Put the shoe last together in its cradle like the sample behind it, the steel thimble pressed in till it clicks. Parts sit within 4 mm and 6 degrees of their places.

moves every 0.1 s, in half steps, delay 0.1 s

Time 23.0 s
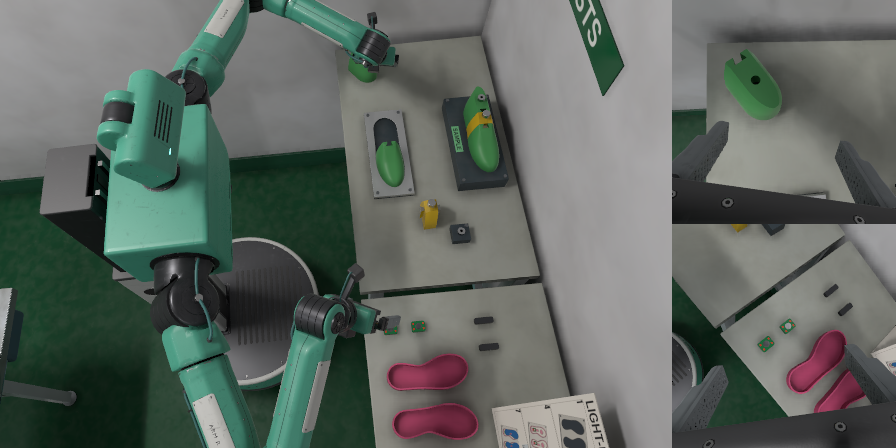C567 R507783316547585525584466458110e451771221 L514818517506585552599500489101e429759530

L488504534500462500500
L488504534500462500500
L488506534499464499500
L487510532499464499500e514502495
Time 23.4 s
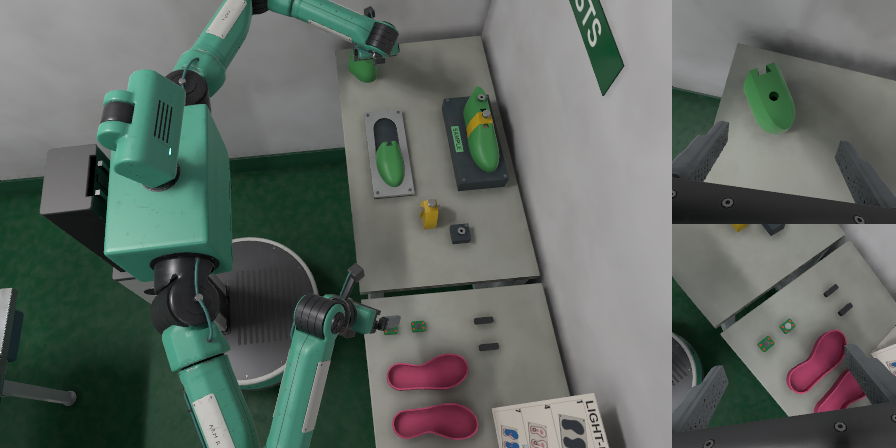C567 R507783316547585525584466458110e451771221 L512819524491586551598500518101e431760530

L488516531500462500500e514500495
L491518528500462500500
L490524524499462499500
L490528518499464499500
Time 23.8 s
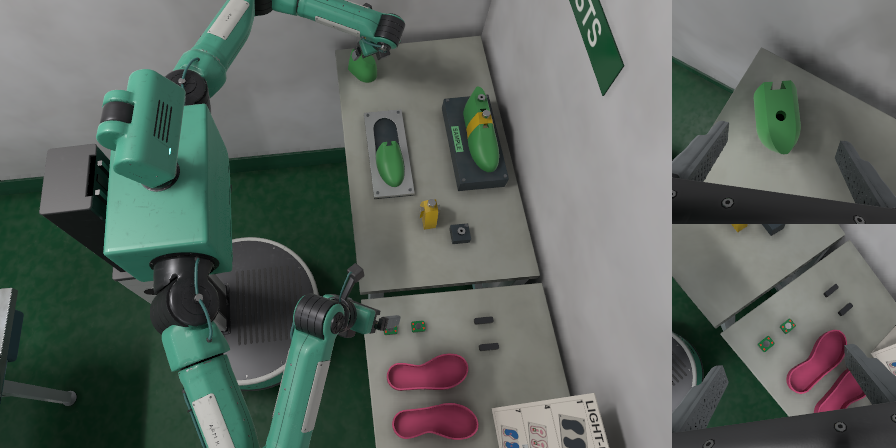C567 R506783316547585525584466458110e451771221 L510823531478586546590500544101e433760529

L491526511500472500500
L496520504500480500500
L497510500
hold
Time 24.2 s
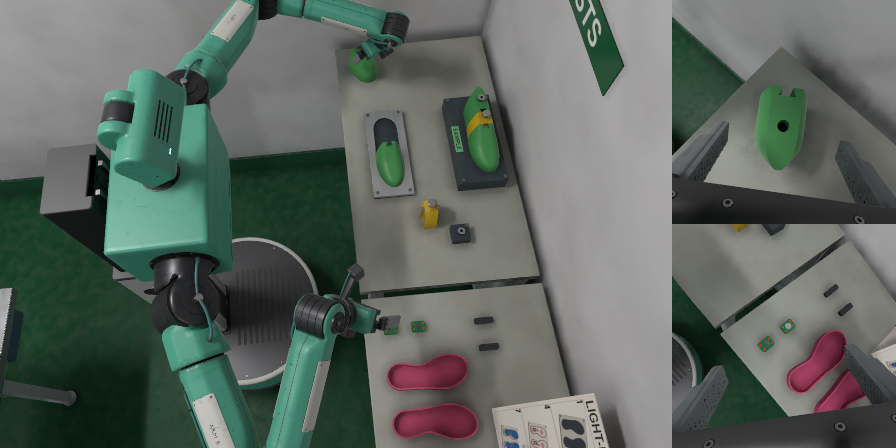C567 R507783316547585525584466458110e451771221 L508828533469586539578500562101e436763527

hold
hold
L493524504
L490552510501500499500
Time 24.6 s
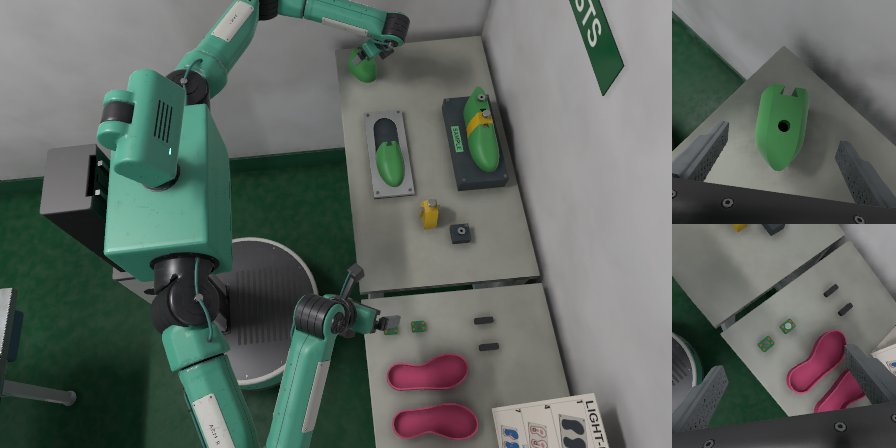C567 R507783316547585525584466458110e451771221 L508829533469587539578500563101e436763527

L486578514
L487588515
L488572511
L491546506
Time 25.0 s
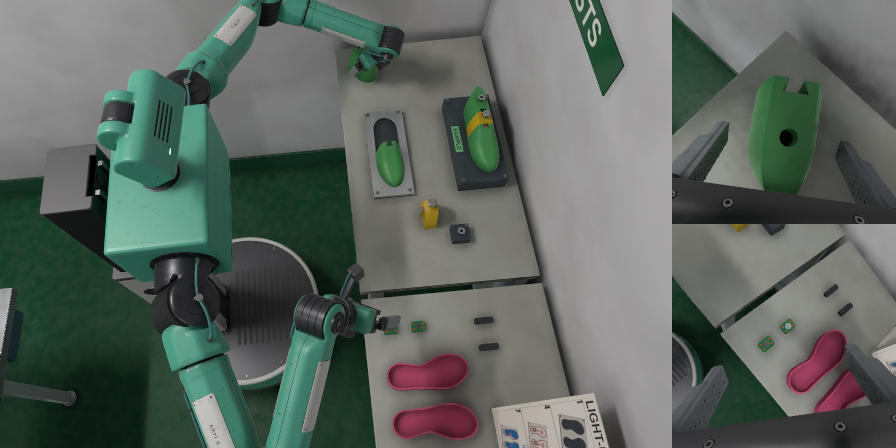C567 R507783316547585525584466458110e451771221 L506846537469586539578500563101e436768527

L494518503
L497504500
hold
L499498499500500500460
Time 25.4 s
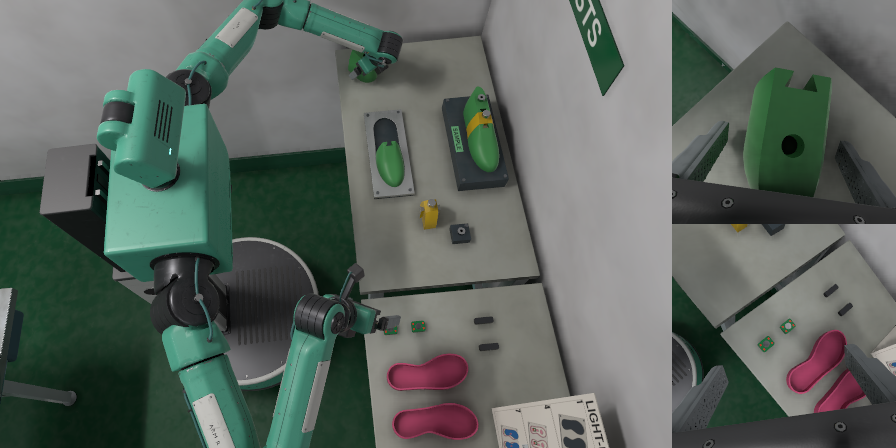C567 R507783316547585525584466458110e451771221 L505850537469586539578499563101e436770526

L497498500500500500460
L497498500500500500460
L497498500500500500460
L499498499500500500490
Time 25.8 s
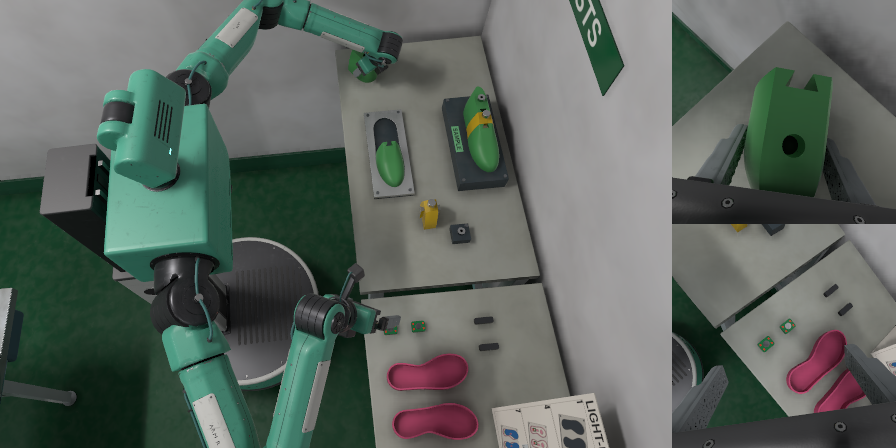C567 R507783316547585525584466458110e451771221 L505850537469586539578499563067e436770526

L499498499500500500490
L499498499500500500490
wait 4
L499486499500504500500
L500474497500510500500
L502470493499522499500
L502474487500532500500
L503480483500536500500
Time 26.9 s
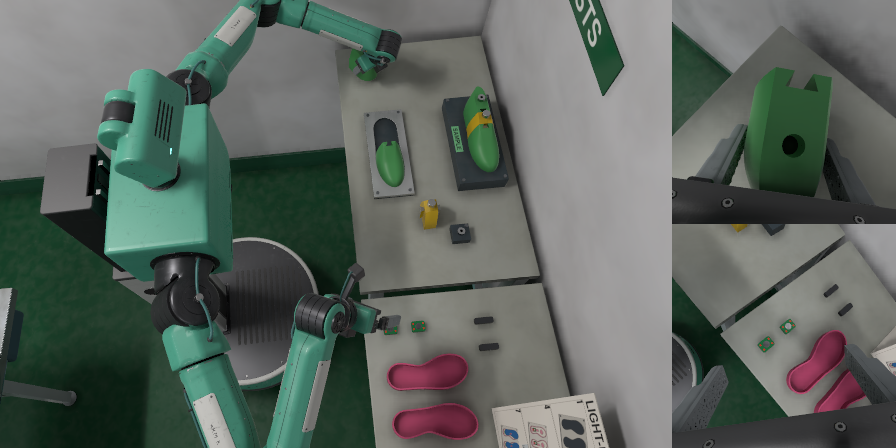C567 R507783316547585525584466458110e451771221 L506847536472587541583500556067e434769527

L505486482500536500500
L505490482500538500500e487484507
L505490482500538500500e487484507
L505488482500538500500
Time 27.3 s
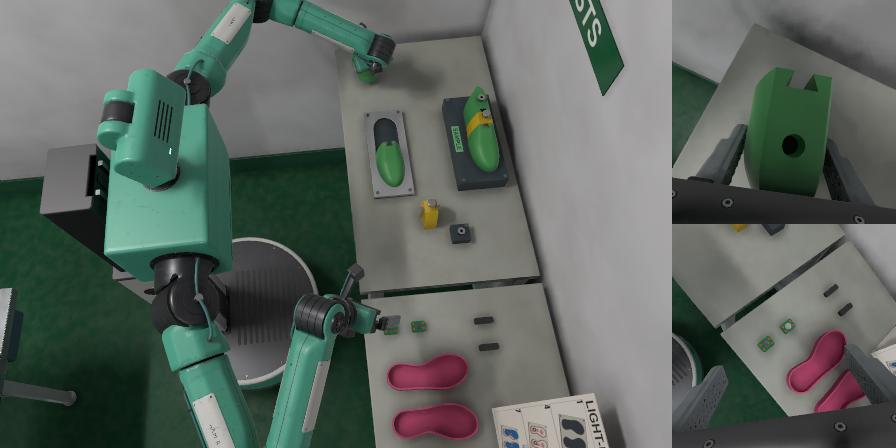C567 R507783316547585525584466458110e451771221 L507844533484587547595500532067e430766529

L503490480500538500500
L505490482501538499500
L505490482500536500500
L505492482500538500500
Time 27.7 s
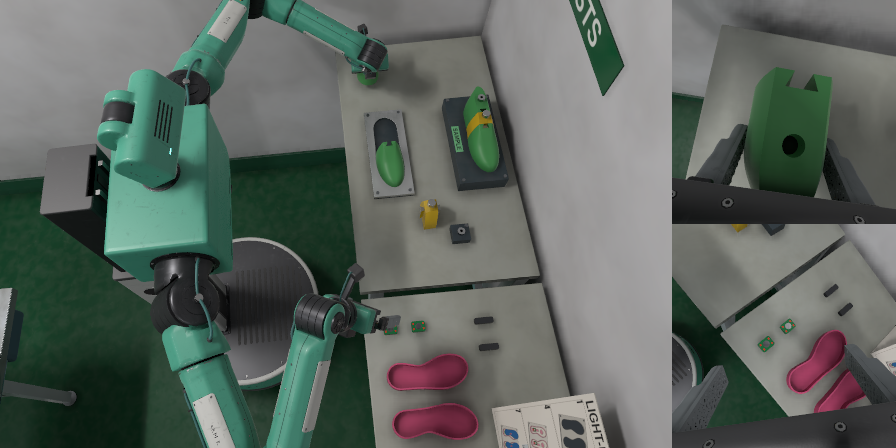C567 R507783316547585525584466458110e451771221 L508843529498587550600500504067e426764531

L505492482499538499500
L503492480499538499500
L503492480500536500500
L503492480500538500500
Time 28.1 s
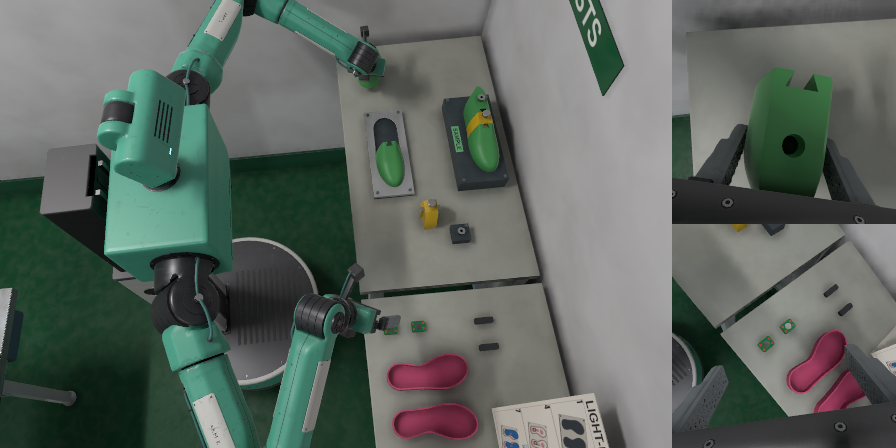C567 R507783316547585525584466458110e451771221 L509842526512587548597499476067e422763532

L503492480501538499500
L503492480501538499500
L502494479500538500500
L503494480500536500500
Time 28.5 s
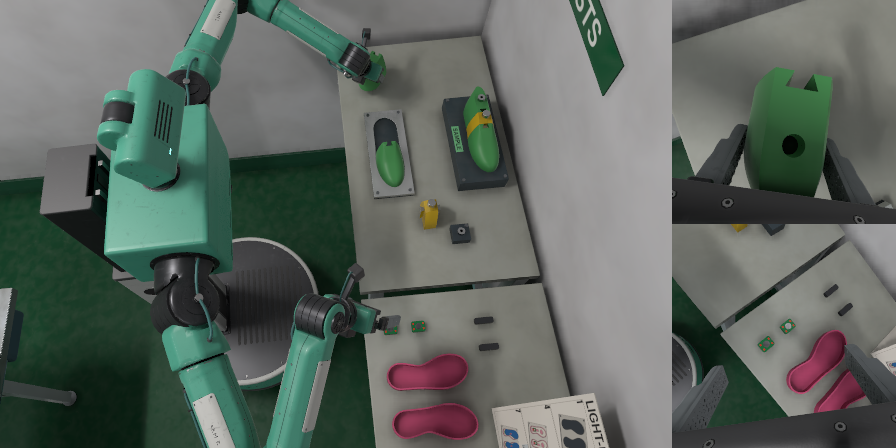C567 R507783316547585525584466458110e451771221 L511841522525587543587500450067e417762533

L503494480500536500500
L502494479500538500500
L502492479500538500500
L502492479499538499500
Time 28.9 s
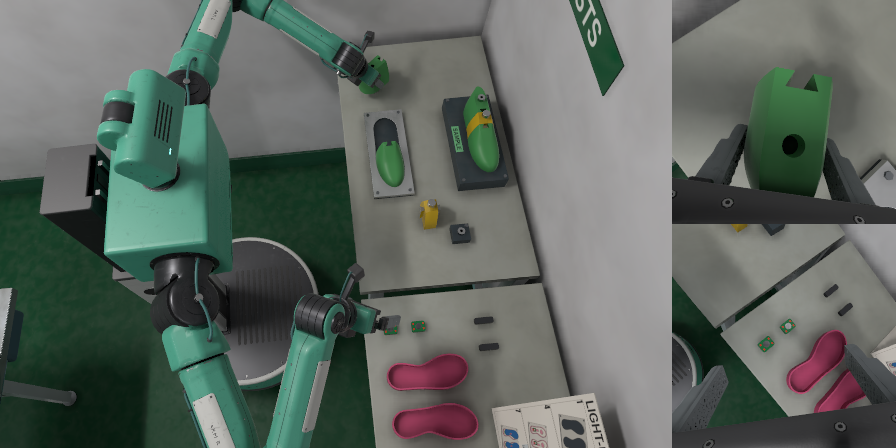C567 R507783316547585525584466458110e451771221 L512841518536587535570500429067e413761534

L502492479499538499500
L502494479500538500500
L502494479500538500500
L502494479500536500500e489490503
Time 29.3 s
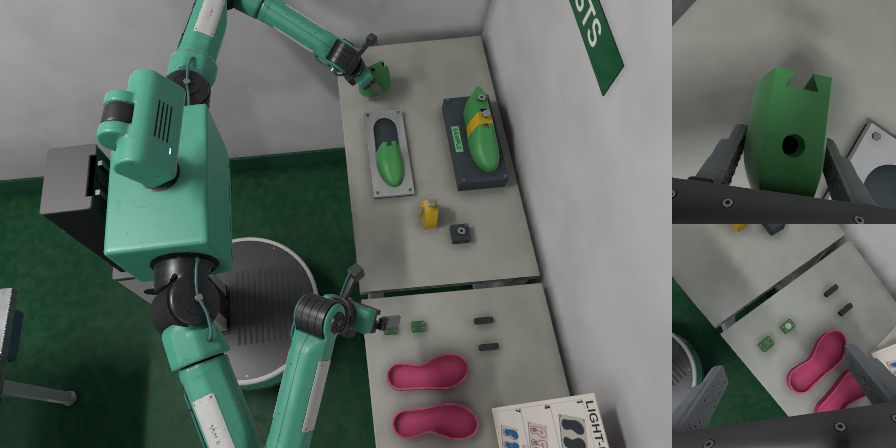C567 R507783316547585525584466458110e451771221 L512840513544587523547500412067e408760535

L499492479501536499500e493488501
L500494477501538499500
L500494477499538499500
L499494479499538499500
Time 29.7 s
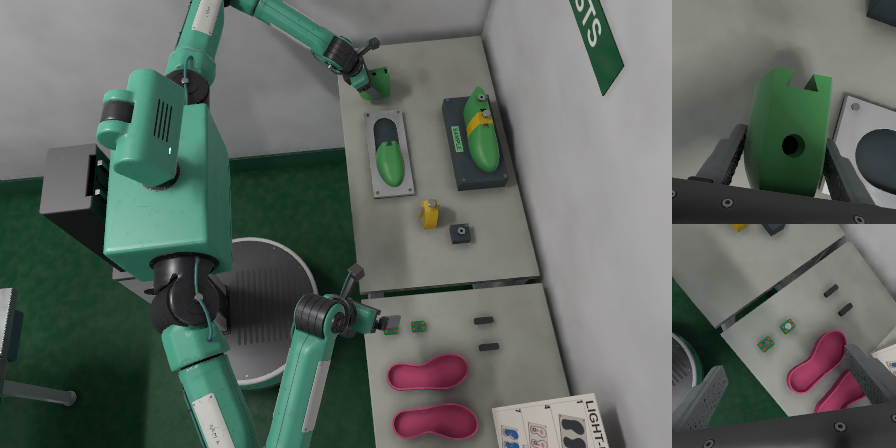C567 R507783316547585525584466458110e451770221 L513840509549587511521500402067e406758535

R499498499 L499494479500538500500
L499494479500538500500
L500494477500538500500
L498494477500538500500
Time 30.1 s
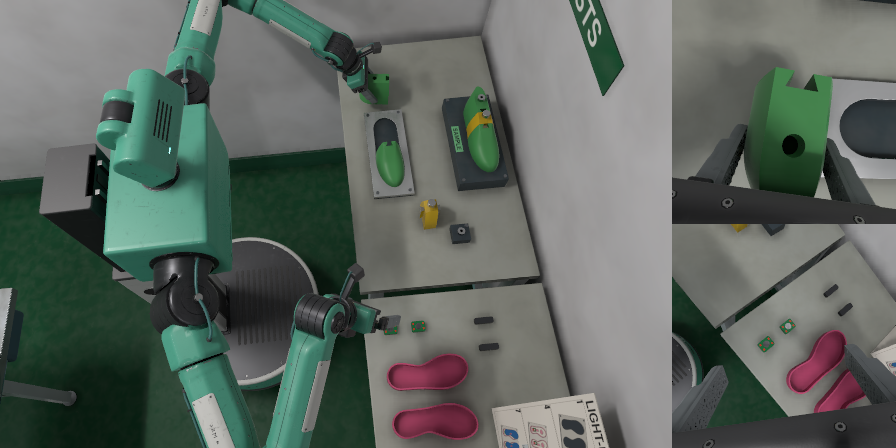C567 R507783316547585525584466458110e451771221 L513840504549587496494499400067e405758535

L498494477500538500500
L498494477499538499500
L498494477499538499500
L496496479501538499500
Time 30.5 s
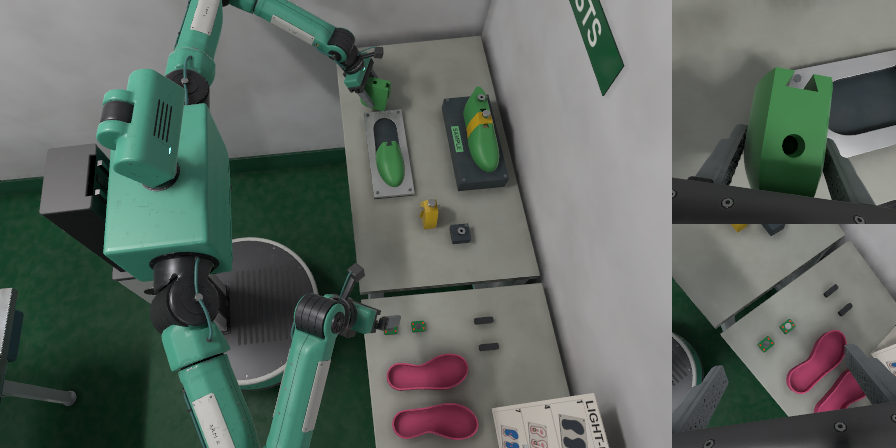C567 R507783316547585525584466458110e451771221 L513839500546587483466499406067e405758535

L495496477501538499500
L495496477500538500500
L498496477500538500500
L498496477500538500500
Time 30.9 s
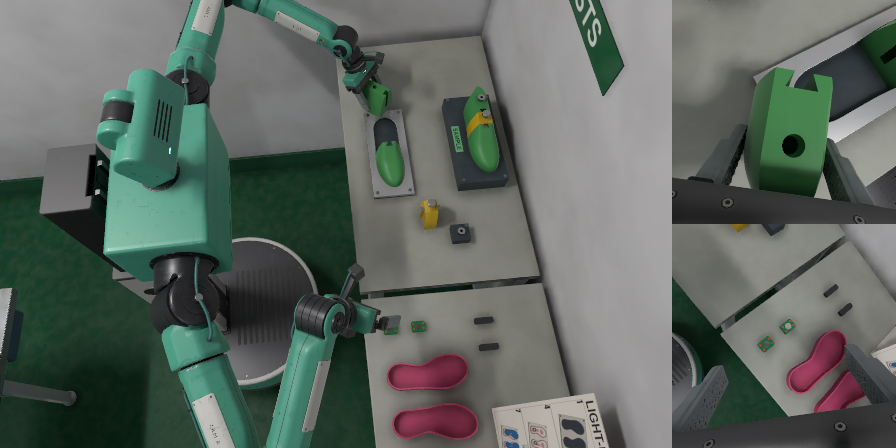C567 R507783316547585525584466458110e451771221 L513839496540587471442500419067e407758535

L495496477500538500500
L495496477500538500500
L495496477500538500500e527502496
L495496477499538499500e531502495
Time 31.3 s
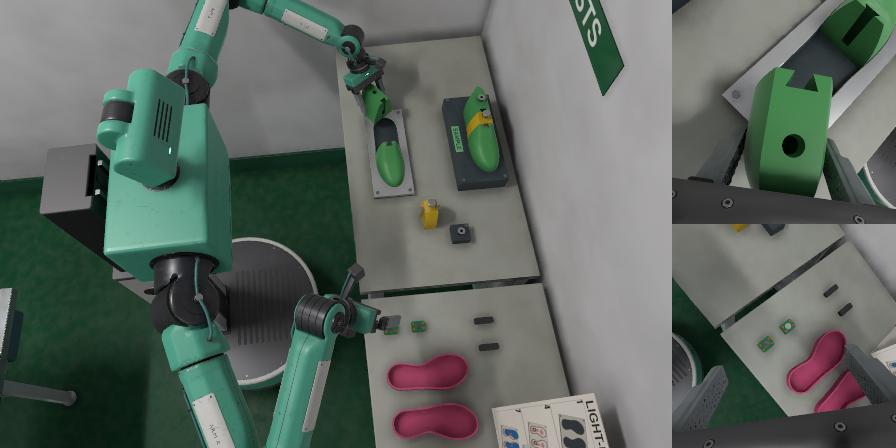C567 R507783316547585525584466458110e451771221 L512839491530587461421499438067e412760534

L496496476499538499500
L495498477500538500500
L495500477501536499500
L496502479501536499500
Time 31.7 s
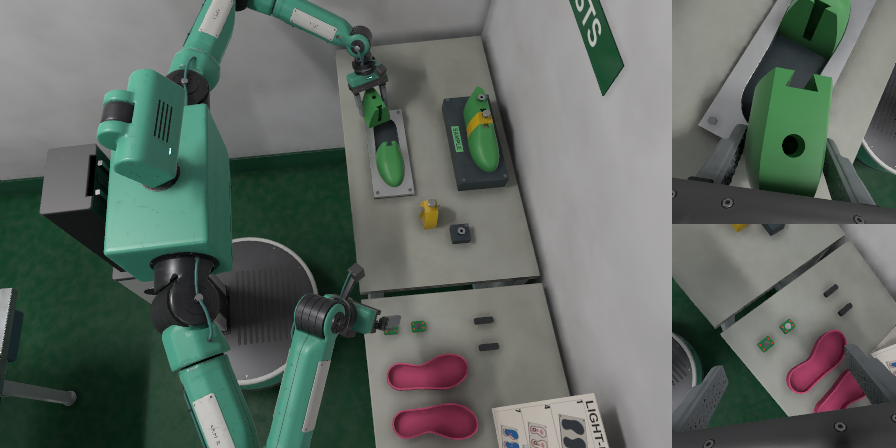C567 R507783316547585525584466458110e451771221 L512839486518587454407499463067e417760533

L495504480500536500500
L495506486500530500500
L496506490500520500500
L496502496500510500500
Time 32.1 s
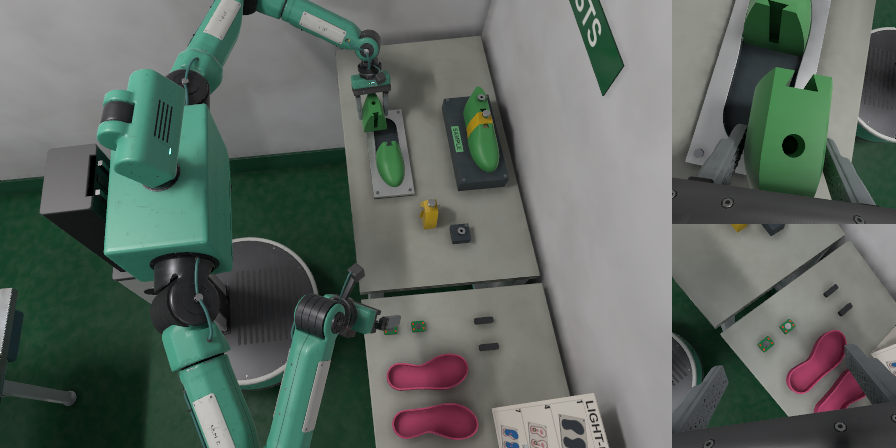C567 R507783316547585525584466458110e451771221 L511841482506587451401500487067e423762532

hold
hold
hold
L513496490
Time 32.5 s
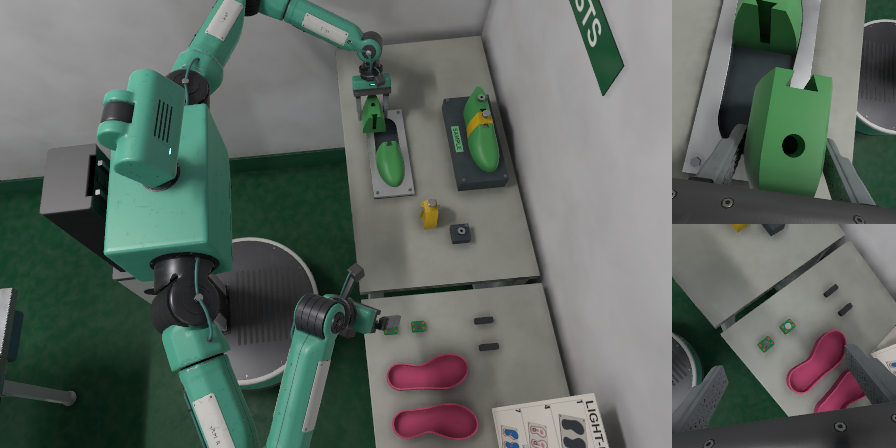C567 R507783316547585525584466458110e451771221 L511842482504587451400500491067e424763531

L526498481
L537502472497500500500
L542506471
L532508478
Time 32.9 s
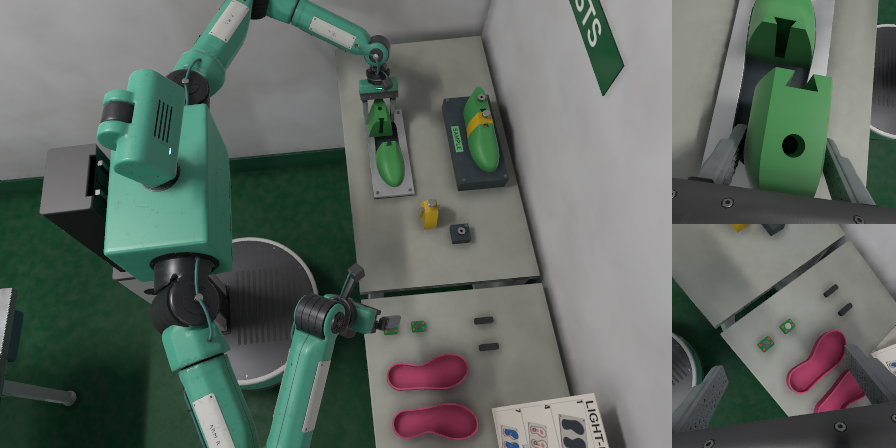C567 R507783316547585525584466458110e451771221 L517843478504586450400499491067e429764530

L517510486
L506514494
L500518497e511504495
L497516500e510502496
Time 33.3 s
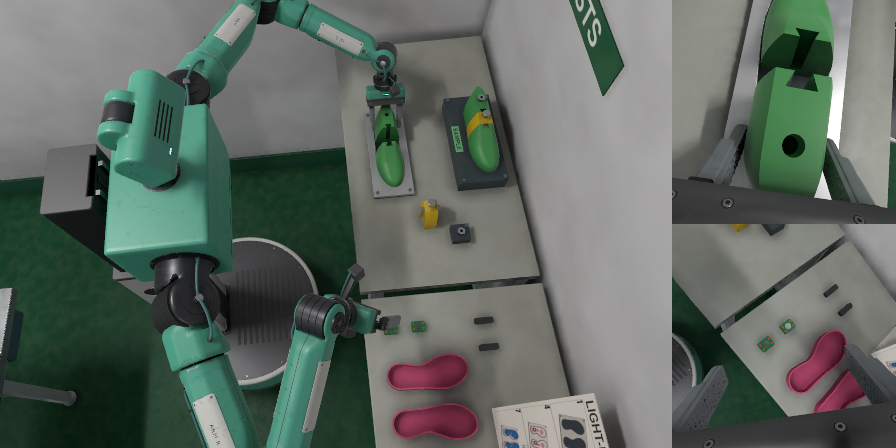C567 R507783316547585525584466458110e451771221 L521846475504586450400499491067e435767527

L499512501
L499506501
hold
hold
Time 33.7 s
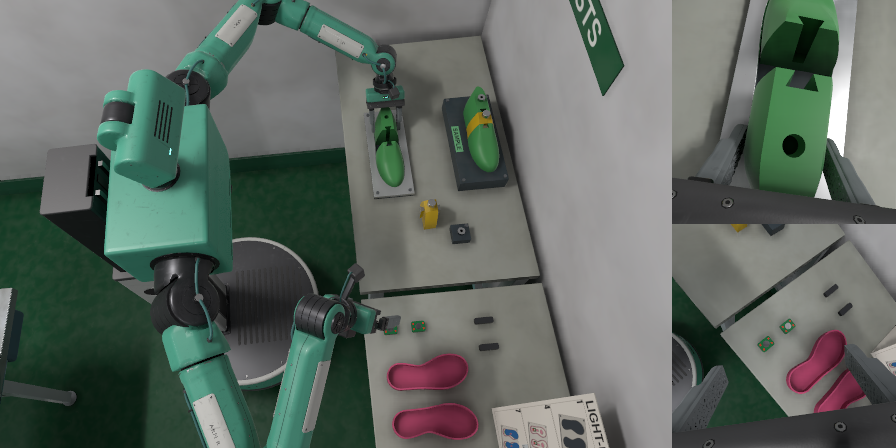C567 R507783316547585525584466458110e451771221 L521849475504586450400500491067e436767527

hold
L499500499500500500518
hold
L499498499
hold
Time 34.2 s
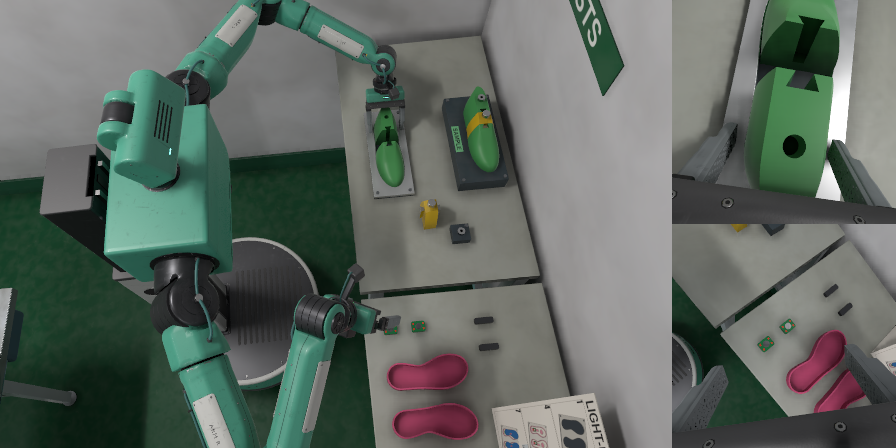C567 R507783316547585525584466458110e451771221 L521849475504586450400500491085e436767527

hold
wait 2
L497476500
L499450496500500500465
L506428483497494500500
